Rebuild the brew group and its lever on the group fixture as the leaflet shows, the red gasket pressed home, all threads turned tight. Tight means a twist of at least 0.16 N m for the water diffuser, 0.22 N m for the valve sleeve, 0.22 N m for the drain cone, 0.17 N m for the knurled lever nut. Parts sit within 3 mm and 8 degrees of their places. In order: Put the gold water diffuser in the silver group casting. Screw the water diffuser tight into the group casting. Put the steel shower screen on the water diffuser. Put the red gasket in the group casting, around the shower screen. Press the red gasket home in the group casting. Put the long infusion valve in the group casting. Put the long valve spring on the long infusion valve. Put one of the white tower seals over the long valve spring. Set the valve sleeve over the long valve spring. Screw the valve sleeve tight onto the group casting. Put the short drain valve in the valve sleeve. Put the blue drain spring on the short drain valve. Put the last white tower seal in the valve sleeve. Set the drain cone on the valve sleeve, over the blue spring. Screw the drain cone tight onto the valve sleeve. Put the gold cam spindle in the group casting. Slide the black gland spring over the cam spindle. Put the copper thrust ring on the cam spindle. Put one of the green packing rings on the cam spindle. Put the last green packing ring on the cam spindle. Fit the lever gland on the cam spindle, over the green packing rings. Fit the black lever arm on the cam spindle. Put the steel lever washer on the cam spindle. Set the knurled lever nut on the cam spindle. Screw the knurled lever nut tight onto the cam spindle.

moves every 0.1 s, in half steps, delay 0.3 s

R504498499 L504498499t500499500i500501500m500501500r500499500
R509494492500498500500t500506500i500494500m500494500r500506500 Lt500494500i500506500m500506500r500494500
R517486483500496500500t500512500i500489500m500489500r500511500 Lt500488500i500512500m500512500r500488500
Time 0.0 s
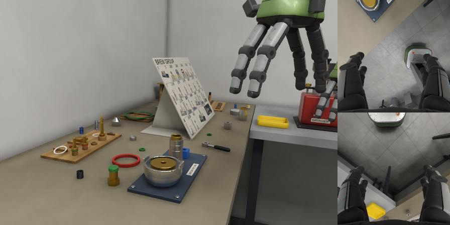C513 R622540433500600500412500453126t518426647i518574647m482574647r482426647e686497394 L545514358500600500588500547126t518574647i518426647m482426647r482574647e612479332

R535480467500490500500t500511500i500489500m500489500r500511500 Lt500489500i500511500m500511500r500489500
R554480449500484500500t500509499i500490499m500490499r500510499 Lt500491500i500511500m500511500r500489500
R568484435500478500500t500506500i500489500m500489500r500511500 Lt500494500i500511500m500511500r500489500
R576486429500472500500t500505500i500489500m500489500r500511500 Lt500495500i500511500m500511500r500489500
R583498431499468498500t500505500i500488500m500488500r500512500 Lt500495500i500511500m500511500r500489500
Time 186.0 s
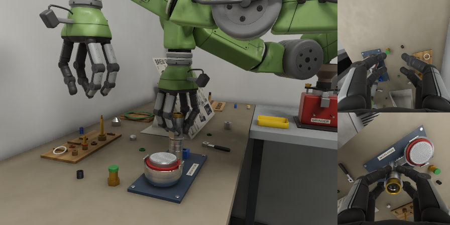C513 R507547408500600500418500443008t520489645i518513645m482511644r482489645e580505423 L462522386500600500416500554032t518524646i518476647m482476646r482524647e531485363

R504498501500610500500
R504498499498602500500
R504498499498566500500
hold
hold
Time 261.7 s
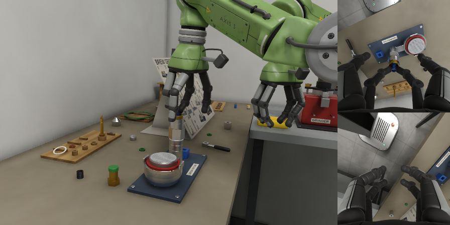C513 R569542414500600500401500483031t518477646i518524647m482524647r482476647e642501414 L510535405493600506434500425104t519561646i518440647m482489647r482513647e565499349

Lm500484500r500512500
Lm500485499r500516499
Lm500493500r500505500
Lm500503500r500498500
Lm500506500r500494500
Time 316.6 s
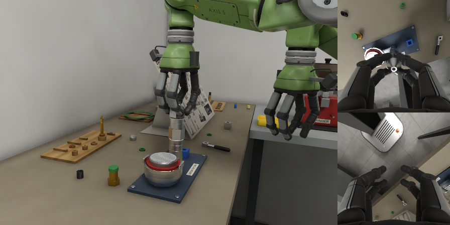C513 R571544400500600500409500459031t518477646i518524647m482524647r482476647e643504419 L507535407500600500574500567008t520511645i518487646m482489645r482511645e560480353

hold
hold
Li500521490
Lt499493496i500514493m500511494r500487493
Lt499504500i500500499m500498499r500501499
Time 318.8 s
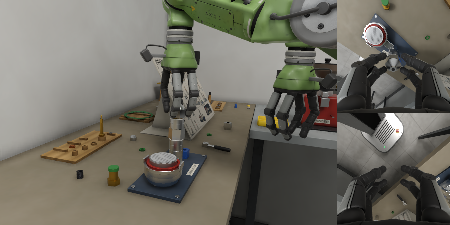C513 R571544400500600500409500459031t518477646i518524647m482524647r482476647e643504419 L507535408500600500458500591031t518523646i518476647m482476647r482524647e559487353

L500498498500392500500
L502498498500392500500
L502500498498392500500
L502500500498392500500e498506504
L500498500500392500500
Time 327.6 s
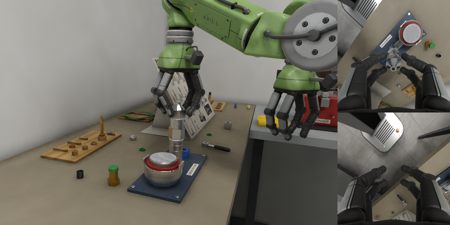C513 R571544400500600500409500459031t518477646i518524647m482524647r482476647e643503419 L507535408500600500413500451031t519524646i518476647m482476646r482524647e558495355

Re500502500 L502500498500390500500e500500500
L500498498500390500500e500498502
L502498500502390500500e500498500
L502500498502392500500e500502500
L502498498500398500500
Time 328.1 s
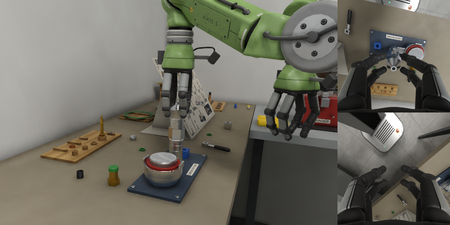C513 R571544400500600500409500459031t518477646i518524647m482524647r482476647e643503419 L507535408500600500490500400031t519524646i518476647m482476646r482524647e558496355

L502498498500434500500
L500498498500474500500
hold
hold
Lt500498500i500503500m500502500r500497500
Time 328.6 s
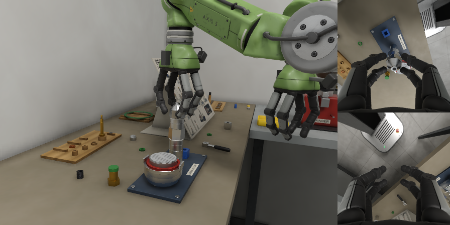C513 R571544400500600500409500459031t518477646i518524647m482524647r482476647e643503419 L507535408500600500569500428031t519524646i518476647m482476646r482524647e558497355

Lt500492500i500508500m500508500r500492500
Lt500497500i500502500m500502500r500498500
Lt500494498i500510497m500510497r500490497
Lt500486495i500521492m500521492r500479492
Lt500479491i500530485m500530486r500470485
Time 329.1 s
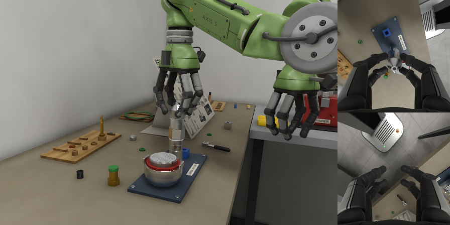C513 R571544400500600500409500459031t518477646i518524647m482524647r482476647e643503419 L507535408500600500570500429025t519521646i518479647m482478646r482521647e558497355

L502498500500504500500t500487494i500519491m500517492r500481491
L502498500500520500500t499490495i500517492m500514493r500483492
L502498498500544500500m500514494
L502498498502572500500
L502498498500594500500t499490496
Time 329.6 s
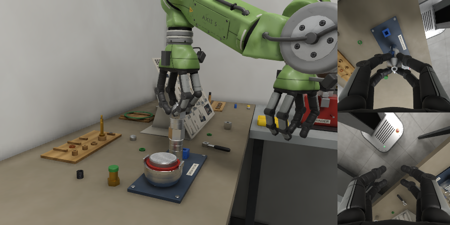C513 R571544400500600500409500459031t518477646i518524647m482524647r482476647e643503419 L507536408500600500569500427009t520513644i518488644m482490643r482513645e558497355

L502498498500604500500t499489495i500519491m500515493r500481491
L502498498500606500500t499487494i500522489m500519491r500478489
L502498498502608500500t499485493i500524487m500521489r500476487
L500498498500606500500t499484492i500526486m500523488r500474486
L500498498500606500500
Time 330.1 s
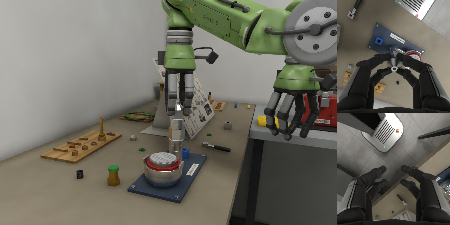C513 R571544400500600500409500459031t518477646i518524647m482524647r482476647e643503419 L507536408500600500512500401009t520513644i518488644m482489644r482512645e558494354

L500498498500606500500
L500498498500608500500
L500498498500608500500
L498498498500608500500
L498498498500606500500
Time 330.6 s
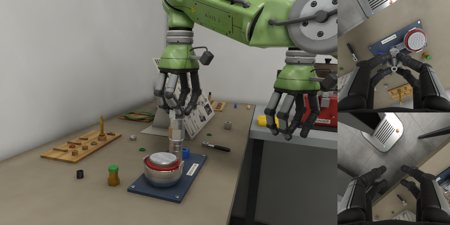C513 R571544400500600500409500459031t518477646i518524647m482524647r482476647e643503419 L507536408501600500420501440008t520512644i518488644m482490644r482512644e559490354

L498498498500606502500
L498498498500608502500
L498498498500606502500
L498498498500606500500
L498498500500606500500
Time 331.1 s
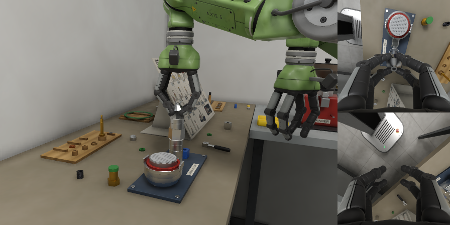C513 R571544400500600500409500459031t518477646i518524647m482524647r482476647e643503419 L507536408501600500405501530008t520512644i518487645m482490644r482512644e560485353

L498498500502608500500
L498498500502608502500
L498498500502606502500e502498498
L498498500500606502500
L498498502500600500500e500500500
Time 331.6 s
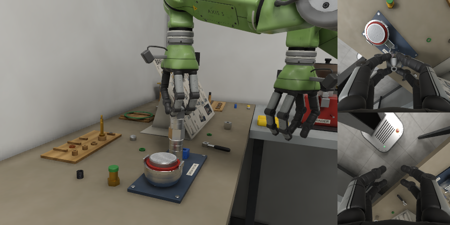C513 R571544400500600500409500459031t518477646i518524647m482524647r482476647e643503419 L507536407501600500469501595008t520512644i518487645m482490644r482512644e560481353

L498498502500566500500
hold
hold
hold
L498498502502510500500
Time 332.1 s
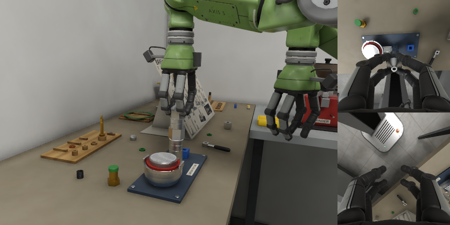C513 R571544400500600500409500459031t518477646i518524647m482524647r482476647e643504419 L507536407500600499543501591008t520511644i518487645m482491644r482512644e560480353

L498498502502520500500
hold
hold
hold
Lt498489494i500523488m500517490r500478488
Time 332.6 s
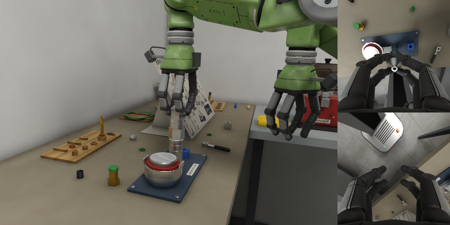C513 R571544400500600500409500459031t518477646i518524647m482524647r482476647e643504419 L507536407500600500550500587007t521510644i518487645m482492643r482512644e560480352

Lt499498498i500511495m500505497r500490495
Lt499509502i500495501m500490502r500506501
Lt499513503i500490502m500484503r500511502
L498498504500502502500t498513503i500489502m500483503r500512502
Lt497508502m500486503r500509502
Lt498502501i500497501r500503501
Lt499499500m500500501
L504498496i500501500m500503500
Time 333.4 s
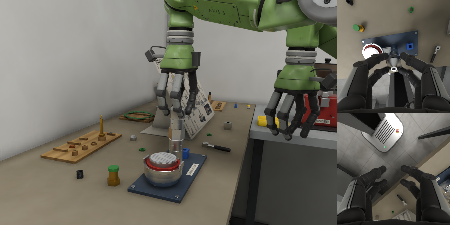C513 R571544400500600500409500459031t518477646i518524647m482524647r482476647e643504419 L507536408500600500551500586024t521520646i518481646m482482645r482519646e560480353

Lm500504499
hold
hold
hold
L502486498t500501500i500499500m500499500r500501500e498500502
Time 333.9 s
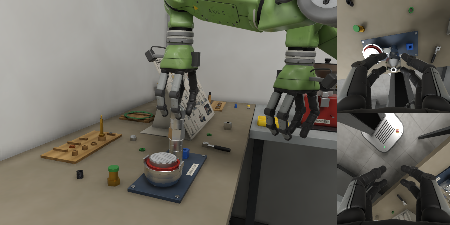C513 R571544400500600500409500459031t518477646i518524647m482524647r482476647e643504419 L507536408499600500551501586031t519524647i518476647m482475647r482524647e560480353

L500470498e496498502
L496448496e492484504
L486438493e486476505
L457452482500496500500e468480509
L425480473500490500500e452488508
L409498465500482500500
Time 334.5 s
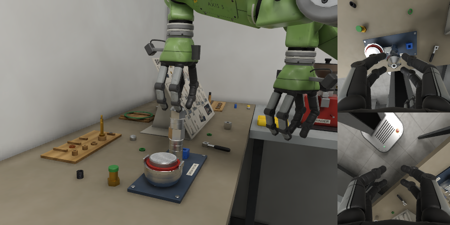C513 R571544400500600500409500459031t518477646i518524647m482524647r482476647e643504419 L506530408500600500551501586033t519525647i518476647m482476647r482525647e560479353

L409508465500476500500
L419520465500476500500
L433528469500480502500
L455530478502488502500
L474524487
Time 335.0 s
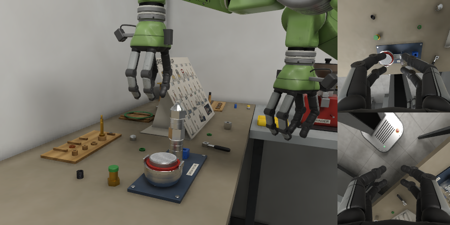C513 R571544400500600500409500459031t518477646i518524647m482524647r482476647e643504419 L489525401500600499541500591033t519525647i518475647m482475647r482525647e549475355

L490514494
hold
hold
hold
hold
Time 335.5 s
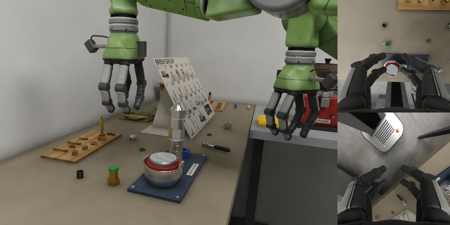C513 R571544400500600500409500459031t518477646i518524647m482524647r482476647e643504419 L478531397500600500532500595033t519525647i518475647m482475647r482525647e541477354

hold
B506497494
B517492484
B530487472
B539482463
L492508512 B546478457
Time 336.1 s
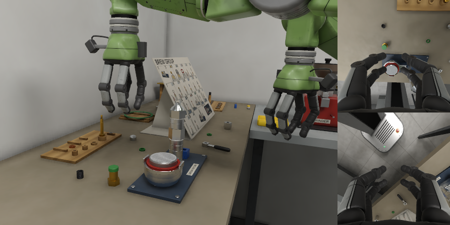C513 R571544400500600500409500460031t518477646i518524647m482524647r482476647e643504419 L477532397500600500532500595033t519525647i518475647m482475647r482525647e541477355

B550476453
B551476453
B546478456
B539481462
B530486471
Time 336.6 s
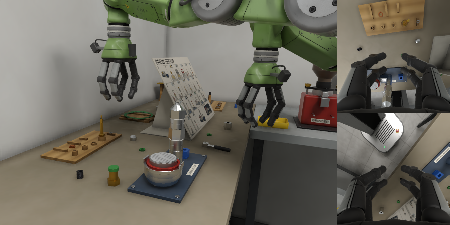C513 R560544427500600500404500474031t518477646i518524647m482524647r482476647e635504433 L467532439500600500546500589033t519525647i518475647m482475647r482525647e526477383

B519492482
hold
hold
hold
hold
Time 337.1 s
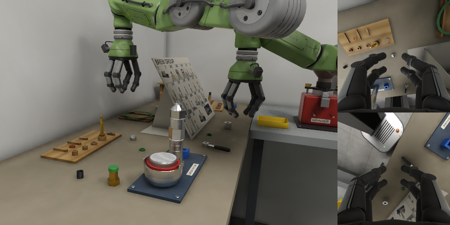C513 R556544448500600499401500484031t518477646i518524647m482524647r482476647e631504447 L465532469500600499555501583033t519525647i518475647m482475647r482525647e516477409

hold
hold
hold
hold
hold
